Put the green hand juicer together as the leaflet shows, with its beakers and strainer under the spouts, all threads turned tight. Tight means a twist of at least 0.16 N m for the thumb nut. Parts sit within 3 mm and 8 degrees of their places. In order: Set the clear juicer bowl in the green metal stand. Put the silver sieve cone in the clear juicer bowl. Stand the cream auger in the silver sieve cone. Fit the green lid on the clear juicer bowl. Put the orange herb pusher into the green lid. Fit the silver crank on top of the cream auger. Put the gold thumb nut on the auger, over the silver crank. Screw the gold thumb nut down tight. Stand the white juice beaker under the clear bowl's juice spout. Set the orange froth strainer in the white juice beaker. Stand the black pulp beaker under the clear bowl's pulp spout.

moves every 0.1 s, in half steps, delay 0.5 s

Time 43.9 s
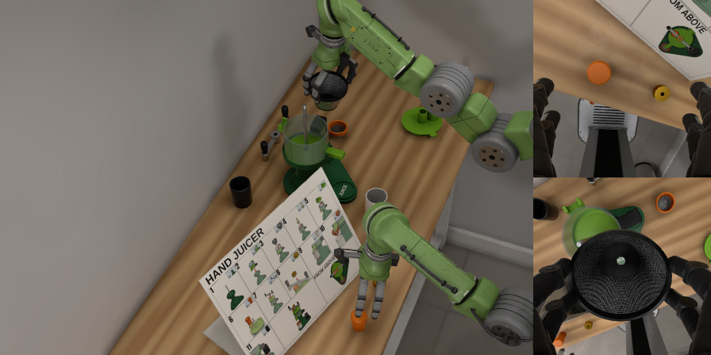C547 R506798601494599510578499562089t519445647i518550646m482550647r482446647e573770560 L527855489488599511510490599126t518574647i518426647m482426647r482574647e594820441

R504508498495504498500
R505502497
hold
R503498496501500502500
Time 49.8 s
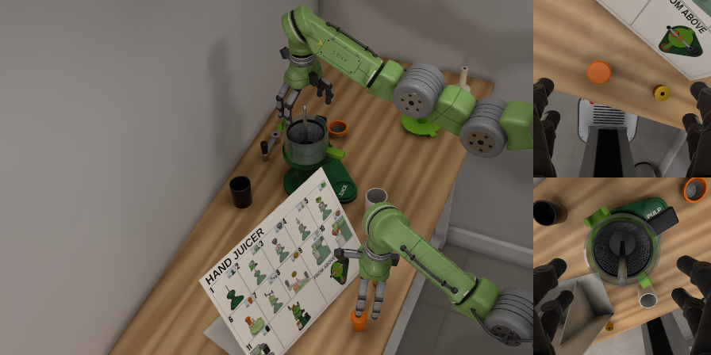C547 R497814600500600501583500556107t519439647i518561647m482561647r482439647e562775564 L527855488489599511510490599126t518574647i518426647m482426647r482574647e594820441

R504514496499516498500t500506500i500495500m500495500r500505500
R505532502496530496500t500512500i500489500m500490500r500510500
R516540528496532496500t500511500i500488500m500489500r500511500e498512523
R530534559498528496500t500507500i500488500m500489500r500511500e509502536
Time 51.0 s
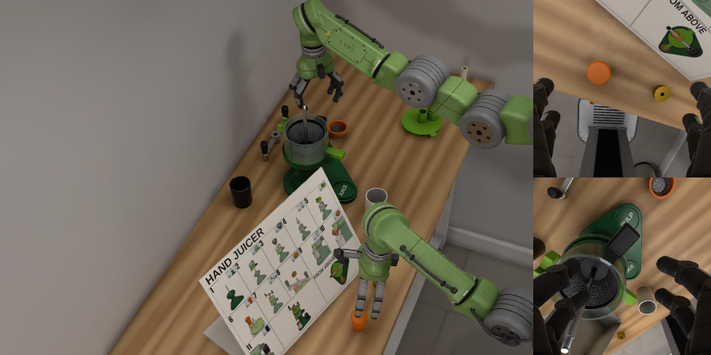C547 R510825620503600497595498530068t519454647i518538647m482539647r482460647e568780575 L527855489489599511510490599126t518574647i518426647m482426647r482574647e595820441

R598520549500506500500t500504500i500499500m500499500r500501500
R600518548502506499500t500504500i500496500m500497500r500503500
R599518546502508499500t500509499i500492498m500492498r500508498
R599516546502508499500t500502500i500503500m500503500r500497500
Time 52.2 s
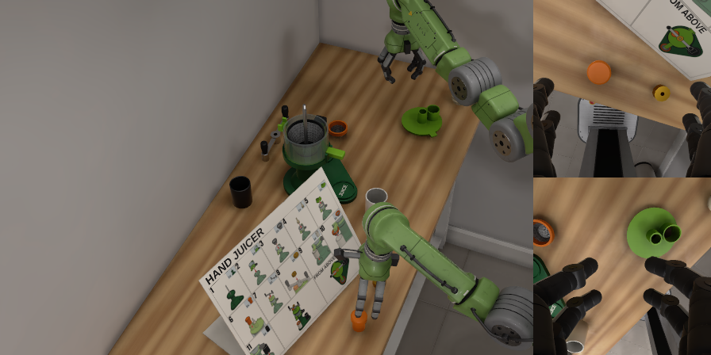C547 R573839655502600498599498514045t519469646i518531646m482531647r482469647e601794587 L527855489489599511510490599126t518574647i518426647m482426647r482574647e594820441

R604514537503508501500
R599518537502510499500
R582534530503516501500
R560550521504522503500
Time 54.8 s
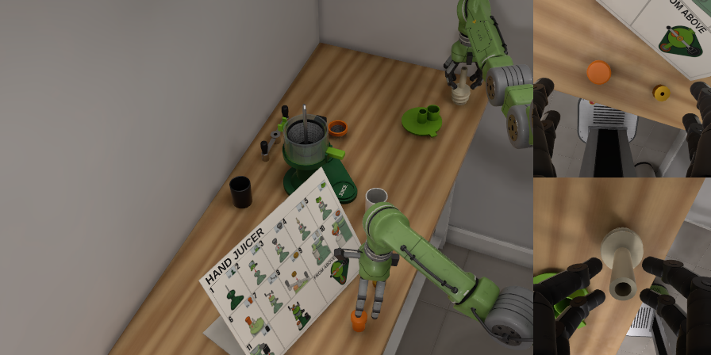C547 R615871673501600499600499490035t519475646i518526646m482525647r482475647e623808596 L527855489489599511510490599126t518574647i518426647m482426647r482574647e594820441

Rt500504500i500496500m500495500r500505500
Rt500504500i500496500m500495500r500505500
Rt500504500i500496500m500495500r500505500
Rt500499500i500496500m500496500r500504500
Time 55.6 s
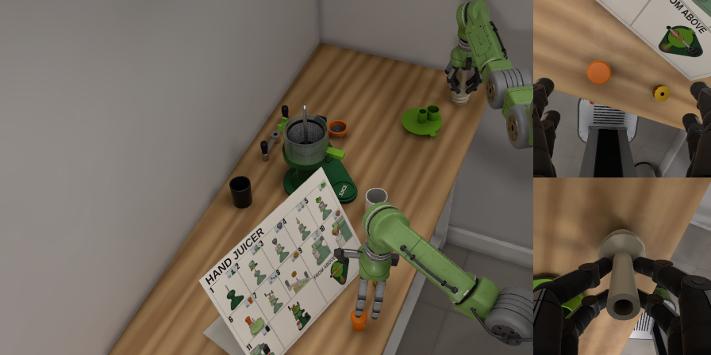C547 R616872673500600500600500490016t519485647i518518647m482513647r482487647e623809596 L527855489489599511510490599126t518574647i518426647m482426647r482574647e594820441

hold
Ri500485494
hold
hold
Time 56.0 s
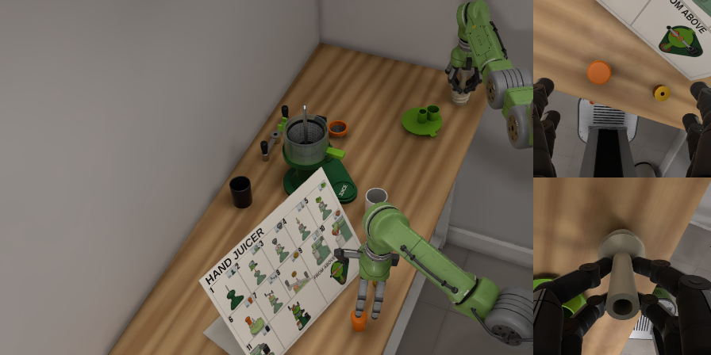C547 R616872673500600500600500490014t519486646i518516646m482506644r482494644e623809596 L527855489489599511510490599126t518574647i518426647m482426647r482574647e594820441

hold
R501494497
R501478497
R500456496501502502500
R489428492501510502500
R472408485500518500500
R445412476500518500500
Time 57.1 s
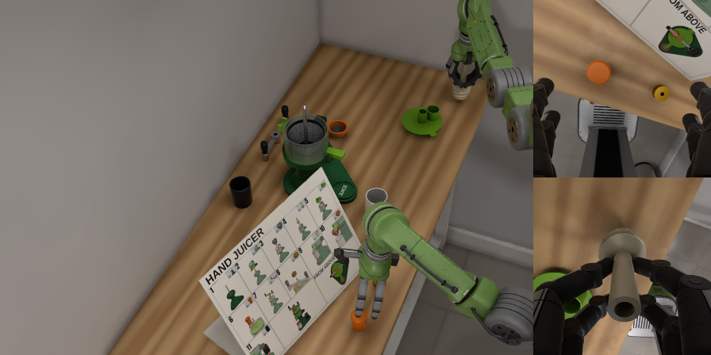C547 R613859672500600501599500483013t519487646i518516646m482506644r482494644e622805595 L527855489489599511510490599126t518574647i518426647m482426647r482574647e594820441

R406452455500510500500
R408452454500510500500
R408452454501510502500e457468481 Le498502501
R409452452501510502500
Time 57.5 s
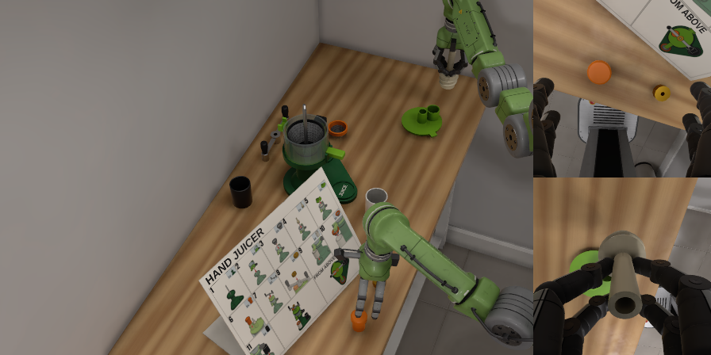C547 R597847666500600501597500475013t519487646i518516646m482506644r482494644e614802591 L527855489489599511510490599126t518574647i518426647m482426647r482574647e594820441

R410452449501508502500
R411454446501508502500
R411452448501508502500
R412454446501508502500
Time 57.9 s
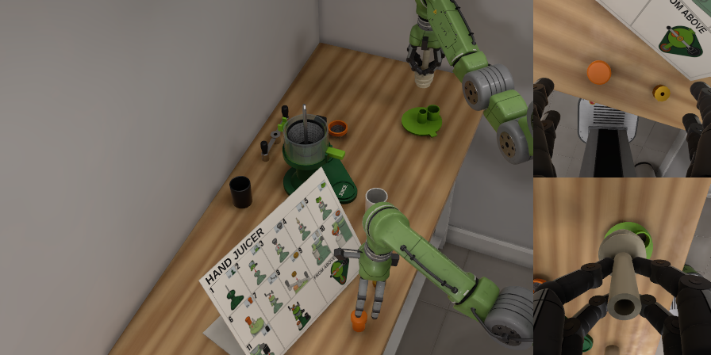C547 R575837656500600503594501466013t519487646i518516646m482506644r482494644e604798586 L527855489489599511510490599126t518574647i518426647m482426647r482574647e594820441

R413454443501508502500
R416452439501508502500
R416450439501508502500
R418452438500508500500
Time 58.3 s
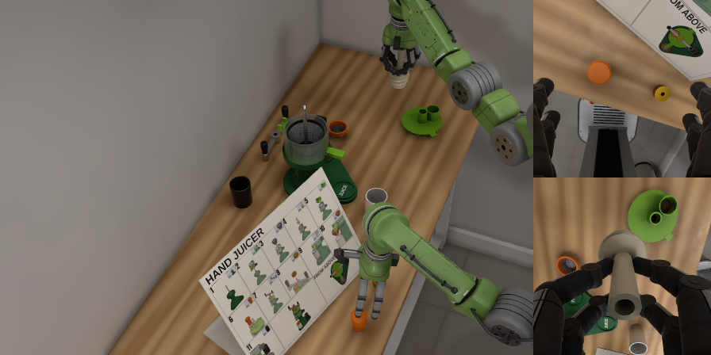C547 R558828647499600504592502461013t519487646i518516646m482506644r482494644e595792582 L527855489489599511510490599126t518574647i518426647m482426647r482574647e594820441

R419452437500508500500
R421452437500506500500
R420450435500506500500
R423450431500508500500
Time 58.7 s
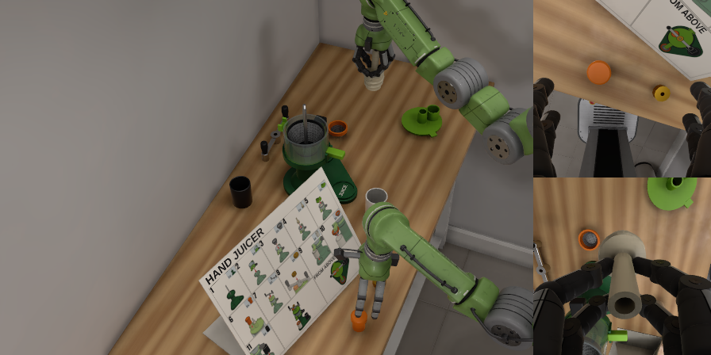C547 R539819635499600504590503456013t519487646i518516646m482506644r482494644e585785577 L527855489489599511510490599126t518574647i518426647m482426647r482574647e594820441

R424450429501508502500
R427450429501506502500
R428448429501506502500
R430446428501510502500
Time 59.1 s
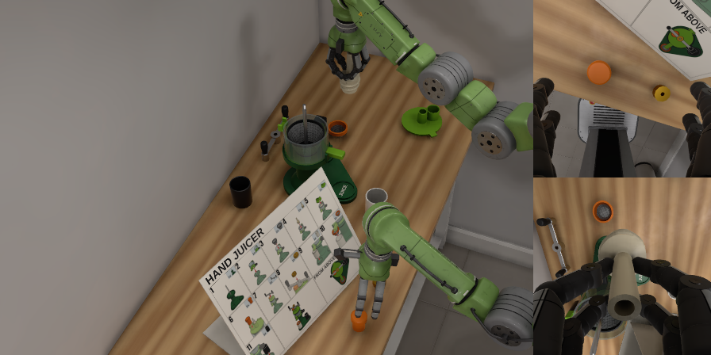C547 R521810622500600504587502451013t519487646i518516646m482506644r482494644e574775572 L527855489489599511510490599126t518574647i518426647m482426647r482574647e594820441

R436450431501512502500
R461470453496522502500
R487494479494530501500
R503506496494526501500e504484503
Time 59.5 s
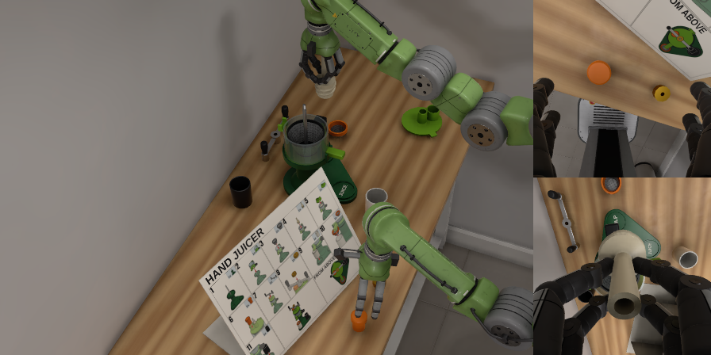C547 R504800608500600504585502447013t519487646i518516646m482506644r482494644e564765566 L527855489489599511510490599126t518574647i518426647m482426647r482574647e594820441

R507506501495516503500
R506502499496508502500
hold
hold
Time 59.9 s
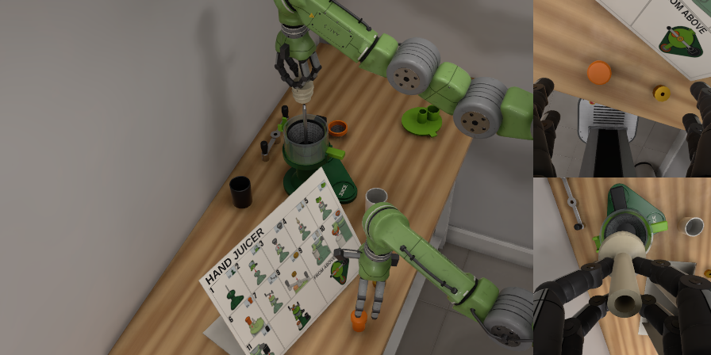C547 R492792596501600502575501434013t519487646i518516646m482506644r482494644e557758563 L527855488489599511510490599126t518574647i518426647m482426647r482574647e594820441

hold
hold
R506498495
hold
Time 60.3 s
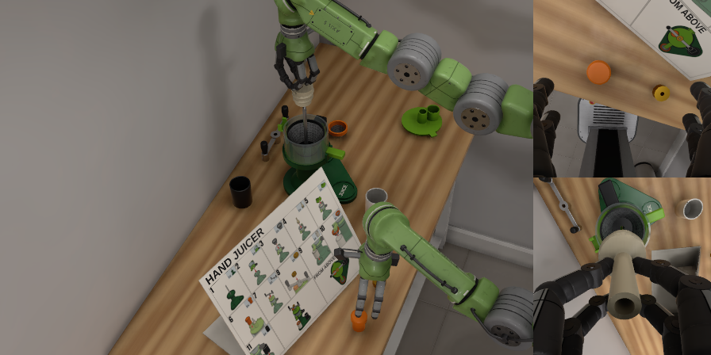C547 R493794597500600499570500428013t519487646i518516646m482506644r482494644e558756564 L527855489489599511510490599126t518574647i518426647m482426647r482574647e594820441

R506498495
hold
hold
hold
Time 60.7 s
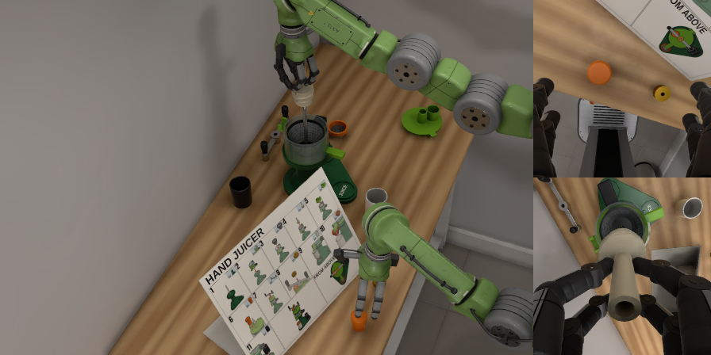C547 R493794597500600500570500428013t519487646i518516646m482506644r482494644e558757563 L527855488489599511510490599126t518574647i518426647m482426647r482574647e594820441

R505500497
R505504497
R505508497502500499500
R503508496
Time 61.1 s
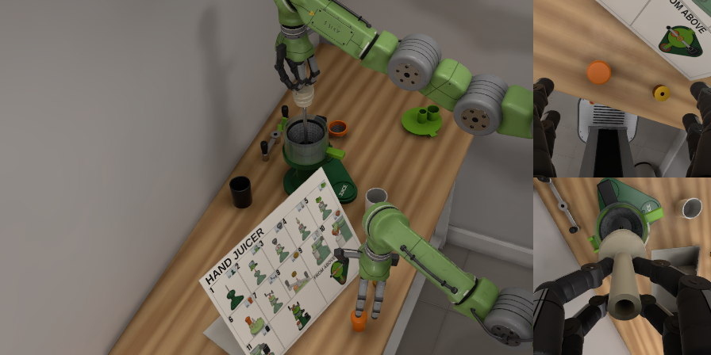C547 R493794597500600500570500428013t519487646i518516646m482506644r482494644e558757563 L527855489489599511510490599126t518574647i518426647m482426647r482574647e594820441

R503508496
R504508496
R504508496t500510496i500484493
R504506496
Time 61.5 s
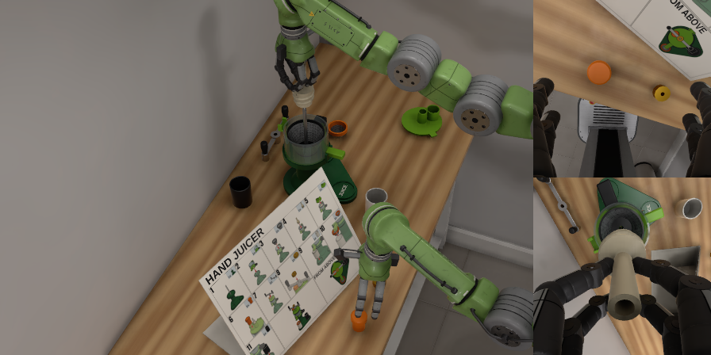C547 R493795597500600500570500428013t519487646i518516646m482506644r482494644e558758563 L527855489489599511510490599126t518574647i518426647m482426647r482574647e594820441

R504508496
R504508496
R504508496
R504506496
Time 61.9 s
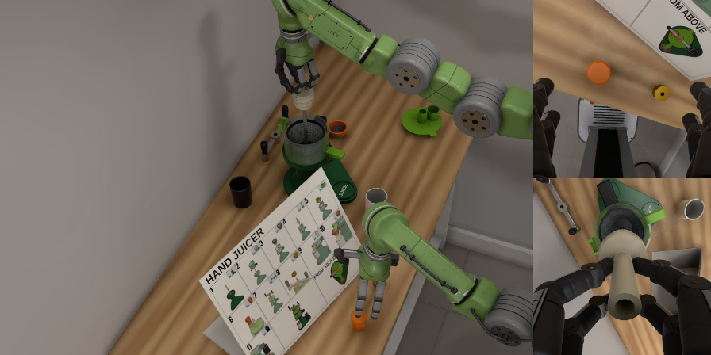C547 R493797597501600500570500428013t519487646i518516646m482506644r482494644e558760563 L527855489489599511510490599126t518574647i518426647m482426647r482574647e594820441

hold
hold
hold
R505538497e504528498
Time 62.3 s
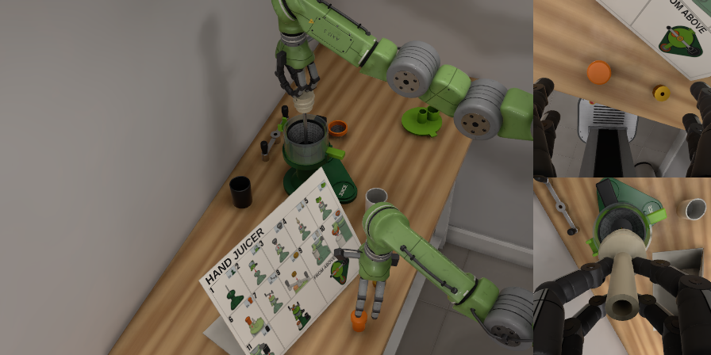C547 R493799597500600500570500428013t519486646i518516646m482506644r482494644e558762563 L527855489489599511510490599126t518574647i518426647m482426647r482574647e594820441

R504580496
R504606496
R503600496
R504604496e507582496 Le496498502
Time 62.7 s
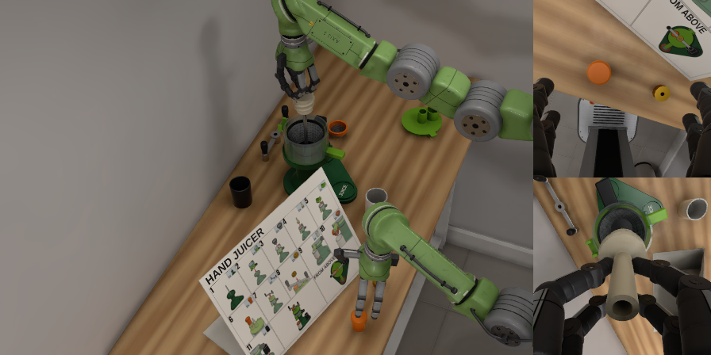C547 R493800597501600500570500428013t519486646i518516646m482506644r482494644e558763563 L527855489489599511510490599126t518574647i518426647m482426647r482574647e594820441

R504596494
R504566494
R504534494
R503512496
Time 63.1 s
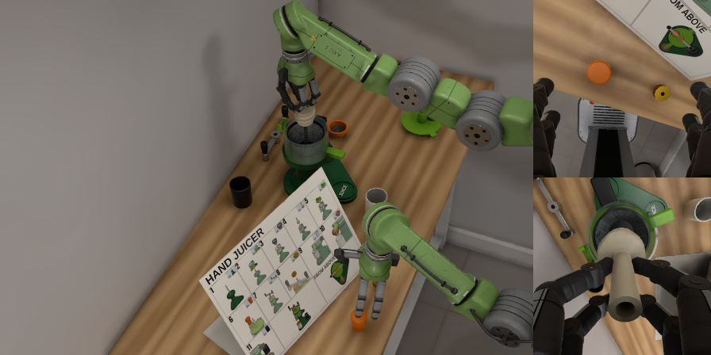C547 R493817597501600500570500428013t519486646i518515646m482506644r482494644e559779563 L527855489489599511510490599126t518574647i518426647m482426647r482574647e594821441

R503504496
R503500496
hold
Rt499511496
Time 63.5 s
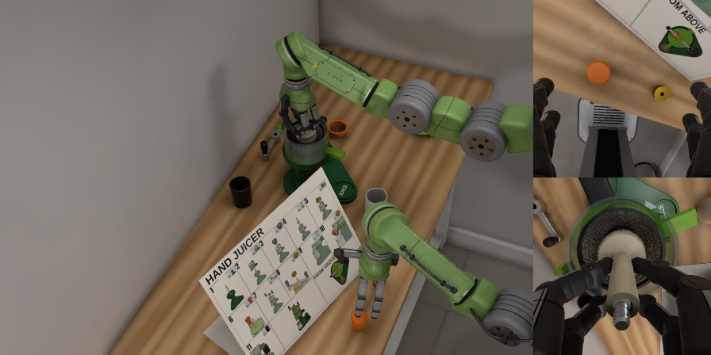C547 R493834597501600500570500428013t519486646i518515645m482506644r482494644e560790562 L527855489489599511510490599126t518574647i518426647m482426647r482574647e594821441

Ri501485495
Rt500508497i501489496m500493497r500507497
Rt500503499i500496499m500498499r500502499
Rt501499500i500500499m500501500r500499500
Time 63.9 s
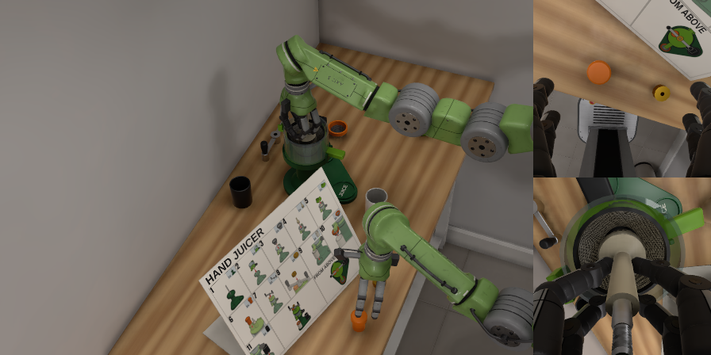C547 R493836597501600500570500428013t519486646i518515645m482506644r482494644e560791562 L527855489489599511510490599126t518574647i518426647m482426647r482574647e594821441

Rt500499500i500501500m500501500r500499500
R504498496t500498500i500501500m500502500r500498500
Rt500498500i500502500m500502500r500498500
R503498496t500494500i500506500m500508501r500492501
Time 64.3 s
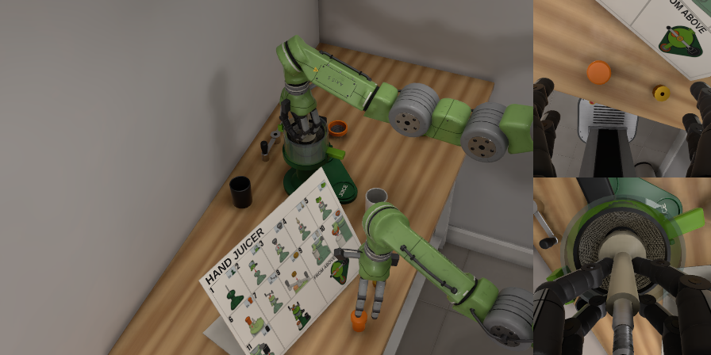C547 R493836597500600500570500428014t519486646i518516646m482506644r482494644e560791562 L527855489489599511510490599126t518574647i518426647m482426647r482574647e594821441

R503496496t500489499i500512500m500516501r500484501
R504486498t500485500i500516501m500521502r500479502
R504456498t499483500i500519500m500523501r500477501
R504424498i500513500m500517501r500483501
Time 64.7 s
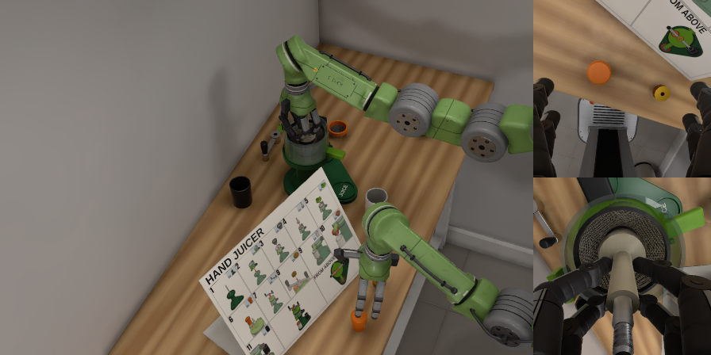C547 R493836597500600500570500428019t519483647i518518646m482508644r482492644e560791562 L527855489489599511510490599126t518574647i518426647m482426647r482574647e594821441

R503406496i500506500
R507418496501502502500t500498500i500501500
R521478507501510502500m500502500e514484502
R538540523501518502500
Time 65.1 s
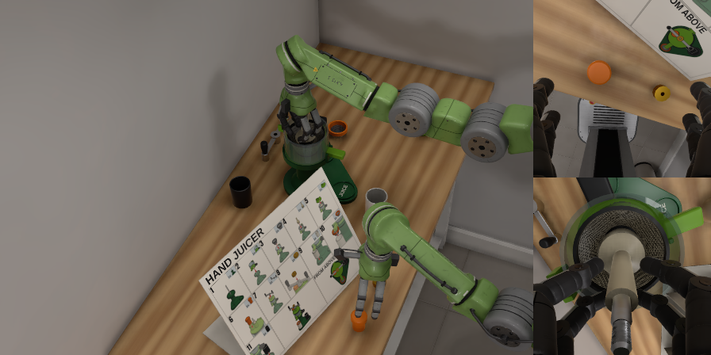C547 R493834597501600500570500428045t519470647i518531647m482525646r482475646e560788562 L527855489489599511510490599126t518574647i518426647m482426647r482574647e594821441

R563558540501518502500
R582542553501512502500e557550516 Le496502502
R594530558501508502500e561534519
R596528557500506500500
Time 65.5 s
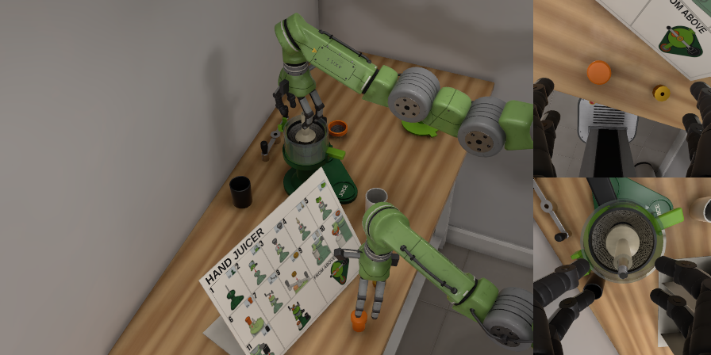C547 R493818597499600501569501427062t518461647i518540647m482538647r482462647e561778563 L527855488489599511510490599126t518574647i518426647m482426647r482574647e594821441

R594530554500506500500
R591530553499506498500
R591532553499506498500
R592532554
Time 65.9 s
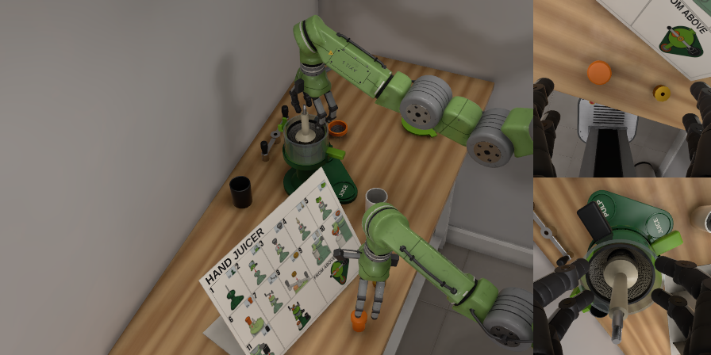C547 R509829608498600502560503420063t518461647i518540647m482539647r482462647e572790565 L527855489489599511510490599126t518574647i518426647m482426647r482574647e594821441

R592532554501504497500
R591530553501506497500
R593532552499508498500
R593532552500506500500
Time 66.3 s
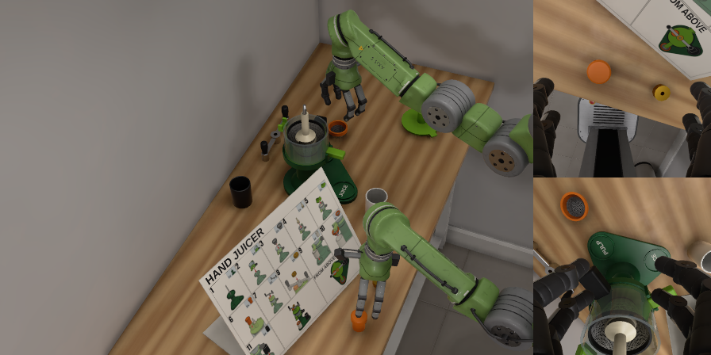C547 R527835619497600501557502418063t518461647i518540647m482539647r482462647e584797569 L527855489489599511510490599126t518574647i518426647m482426647r482574647e594821441

R591534553500506500500
R591534553501506497500
R591534553501506497500
R590534551502506499500
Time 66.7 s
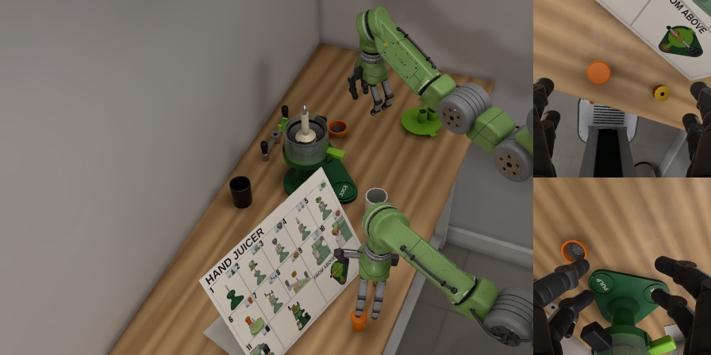C547 R548843632498600501553502415063t518461647i518540647m482539647r482462647e595802573 L527855489489599511510490599126t518574647i518426647m482426647r482574647e594821441

R590538551500508500500
R587544548499508498500
R571560538501510497500
R549572527502514499500
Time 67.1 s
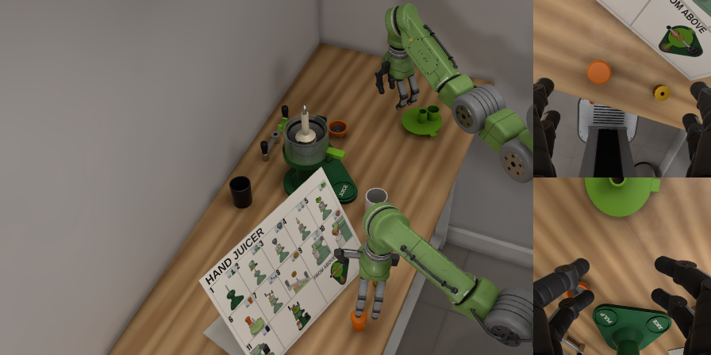C547 R568850644499600501549501413063t518461647i518540647m482539647r482462647e603806577 L527855489489599511510490599126t518574647i518426647m482426647r482574647e594821441

R525562514502512499500
R508542503502508499500
R500518496
R500504496
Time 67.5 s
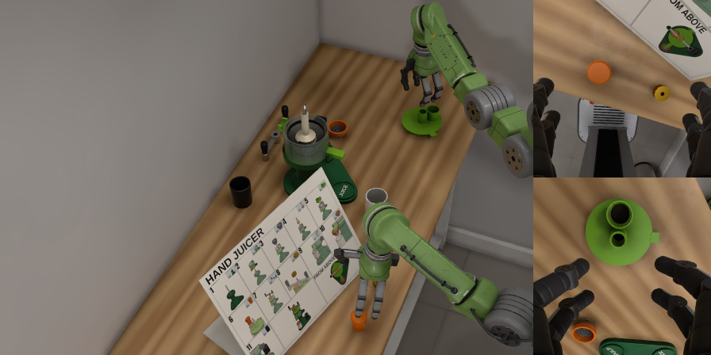C547 R585861654500600500544500410062t518461647i518540647m482539647r482462647e610810582 L527855489489599511510490599126t518574647i518426647m482426647r482574647e594821441

hold
hold
hold
hold
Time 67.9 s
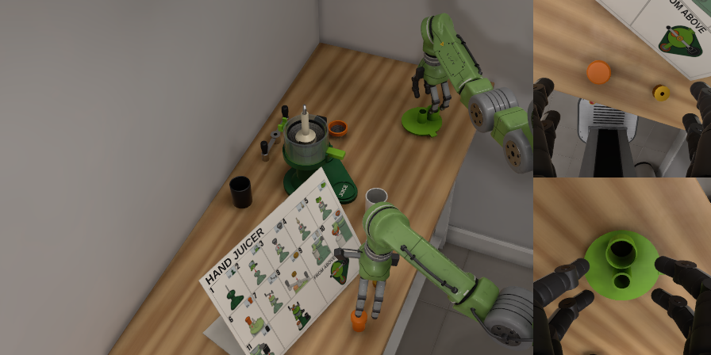C547 R588871656500600500538500408062t518461647i518540647m482539647r482462647e612815583 L527855489489599511510490599126t518574647i518426647m482426647r482574647e594821441

hold
R499496498
hold
hold
R502498499
